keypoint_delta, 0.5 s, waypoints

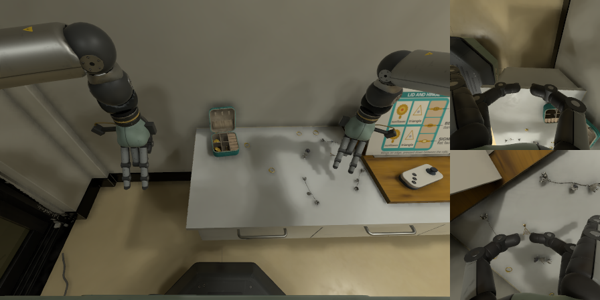R 427 533 448, 1 100 0, -40 0 -92, 13, tips 0 -17 129, 23 101 131, 0 14 131, -23 99 132. L -226 446 346, 0 100 1, 1 -1 100, 14, tips 0 17 129, 23 -103 129, 0 -15 131, -23 -103 129. Base. Head 0 50. Camera 578, 0 77 64, 100 0 0

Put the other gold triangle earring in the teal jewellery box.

R496548503495501496505501502t500501499i500502498m500500500r500504496 L500500500500500495500500504t500500499i500500500m500500500r500500500 B500500500 E499500
